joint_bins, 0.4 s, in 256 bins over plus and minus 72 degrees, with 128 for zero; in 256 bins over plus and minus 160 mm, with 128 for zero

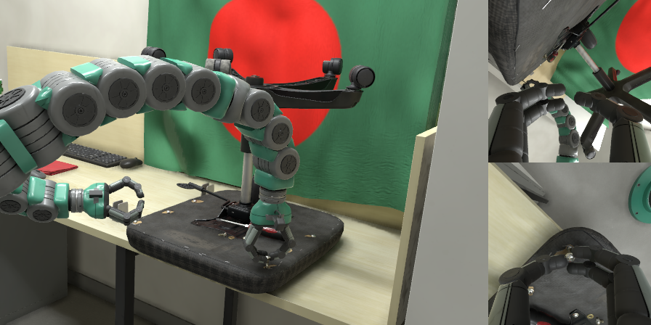R joints 26 19 4 12 -4 24 -159, 657 -583 80, 0 0 -100, -61 79 0, 1, tips 0 -11 128, 12 11 131, -12 3 128. L joints -9 17 -29 29 5 -30 -101, 681 -235 152, 58 -82 1, 58 42 70, 11, tips 0 15 130, 12 -13 131, -12 -14 131. Camera -406 -931 591, 90 36 -25, 39 -92 7

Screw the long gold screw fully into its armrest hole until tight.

127 128 129 128 127 128 159 0 128 131 127 128 125 126 128 126 127 128 128 128 128 128 128 128 22 128 128 128 128 128 128 128 128 128
